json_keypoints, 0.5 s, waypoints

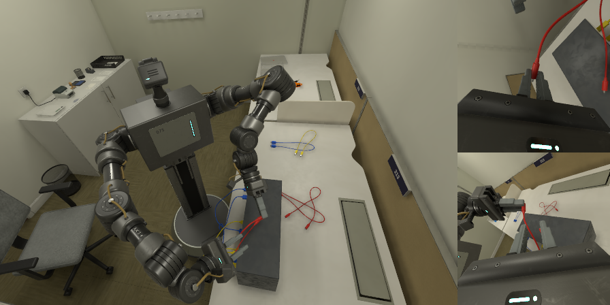R 678 -13 440, -19 90 -39, 87 -2 -49, 26. L 633 111 427, 78 -18 -59, -58 13 -80, 12. Base. Camera 925 -137 1127, -63 31 -71, 52 85 -9
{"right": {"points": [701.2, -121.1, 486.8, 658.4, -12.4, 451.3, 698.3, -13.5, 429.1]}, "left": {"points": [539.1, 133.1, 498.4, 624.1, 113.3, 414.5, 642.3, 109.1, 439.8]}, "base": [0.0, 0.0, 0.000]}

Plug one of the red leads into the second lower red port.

{"right": {"points": [696.0, -95.7, 475.7, 652.9, 12.9, 439.9, 692.7, 11.7, 417.6]}, "left": {"points": [557.4, 103.0, 475.2, 653.5, 89.3, 403.9, 662.8, 83.0, 420.5]}, "base": [0.0, 0.0, 0.001]}
